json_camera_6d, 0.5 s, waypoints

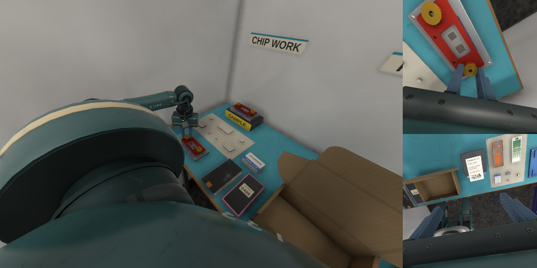R 427 119 13, 0 72 69, 62 54 -57, 110. L -71 4 653, -1 72 69, -99 -9 8, 25. Base. Head 52 44. Camera 501, 0 -72 -69
{"right": {"position": [0.427, 0.119, 0.013], "rotation": [0.788, -0.425, 0.445, 0.615, 0.544, -0.570], "gripper": 0.110}, "left": {"position": [-0.071, 0.004, 0.653], "rotation": [-0.118, 0.687, -0.717, -0.993, -0.092, 0.075], "gripper": 0.025}, "base": [0.000, 0.000, 0.000], "head": [0.906, 0.761]}

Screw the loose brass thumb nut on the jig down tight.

{"right": {"position": [0.427, 0.119, 0.012], "rotation": [0.788, -0.425, 0.445, 0.615, 0.545, -0.570], "gripper": 0.110}, "left": {"position": [-0.072, 0.006, 0.651], "rotation": [-0.940, 0.222, -0.258, -0.340, -0.655, 0.675], "gripper": 0.022}, "base": [0.000, 0.000, 0.000], "head": [0.904, 0.761]}
